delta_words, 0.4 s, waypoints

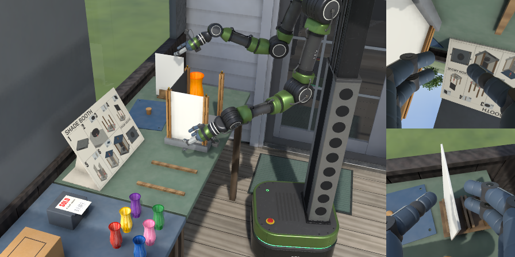R -66 1004 2310, -71 57 41, 45 -9 89, 32, tips 0 -25 145, 12 24 146, -12 24 147. L -3 1153 1716, -62 56 56, -54 21 -81, 38, tips 0 28 145, 12 -27 146, -12 -27 147. Base. Camera 2123, 1 54 84, 100 -1 0

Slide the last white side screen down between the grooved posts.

R down 3 away 2 tipaway 0 close 1t500500501i500499500m500500500 L right 0 open 1t500499500i500500500m500499500 B500500500
